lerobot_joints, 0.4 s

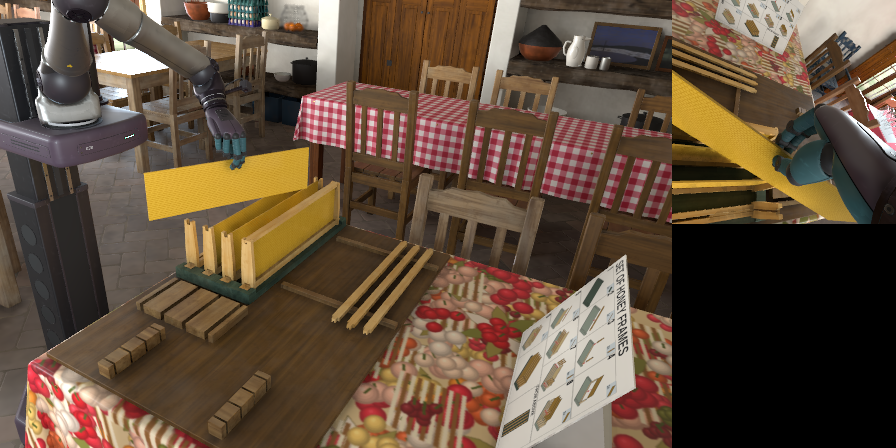R joints 24 53 74 124 79 -79 -55, 451 147 1068, 4 -3 -100, 91 -41 5, 0, tips 15 39 124, 24 53 124, 7 52 125, -10 42 56, -22 41 51. Torso joints 825. Base. Camera 1234 -802 1526, -41 79 -45, 88 48 5
{"j1.pos": 24.0, "j2.pos": 53.2, "j3.pos": 74.2, "j4.pos": 123.7, "j5.pos": 78.7, "j6.pos": -79.2, "j7.pos": -55.2, "grip.pos": 0, "thumb_x.pos": 15.3, "thumb_y.pos": 39.0, "thumb_z.pos": 123.6, "index_x.pos": 23.6, "index_y.pos": 53.0, "index_z.pos": 124.4, "middle_x.pos": 6.8, "middle_y.pos": 52.1, "middle_z.pos": 125.2, "ring_x.pos": -10.0, "ring_y.pos": 42.2, "ring_z.pos": 56.1, "little_x.pos": -21.8, "little_y.pos": 41.2, "little_z.pos": 51.0, "t1.pos": 825.2, "forward.pos": 0.0, "left.pos": 0.0, "turn_left.pos": 0.0}

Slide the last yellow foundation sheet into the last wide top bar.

{"j1.pos": 9.3, "j2.pos": 55.1, "j3.pos": 75.2, "j4.pos": 125.4, "j5.pos": 74.8, "j6.pos": -79.2, "j7.pos": -57.5, "grip.pos": 0, "thumb_x.pos": 16.1, "thumb_y.pos": 49.9, "thumb_z.pos": 119.6, "index_x.pos": 22.6, "index_y.pos": 49.4, "index_z.pos": 122.9, "middle_x.pos": 5.8, "middle_y.pos": 45.1, "middle_z.pos": 121.2, "ring_x.pos": -10.1, "ring_y.pos": 42.8, "ring_z.pos": 56.0, "little_x.pos": -21.6, "little_y.pos": 41.7, "little_z.pos": 50.9, "t1.pos": 824.5, "forward.pos": 0.2, "left.pos": 0.0, "turn_left.pos": 0.0}
